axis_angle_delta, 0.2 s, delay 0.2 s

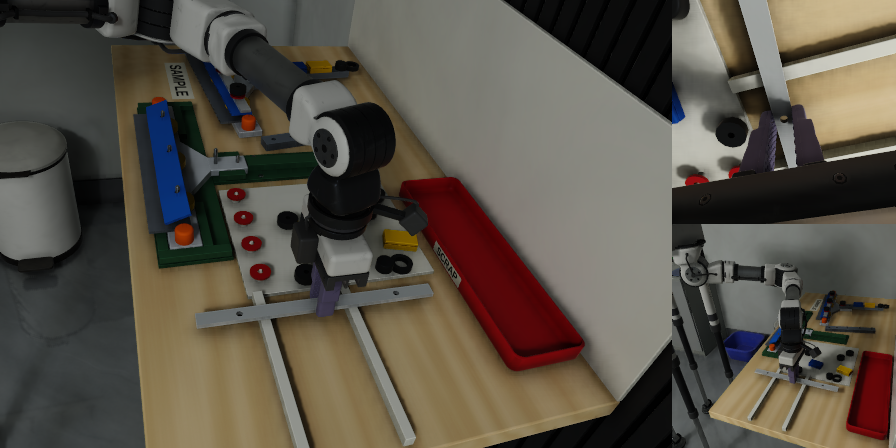R 707 -161 22, -1 -1 -100, 1 -100 1, 17. Base. Camera 512 -601 536, 31 71 -64, 95 -29 15

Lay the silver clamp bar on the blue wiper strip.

position: 0.0 0.2 2.1; rotation: 0.00 0.00 -1.00 0.5; gripper: 0.7
base: 0.0 0.0 0.0
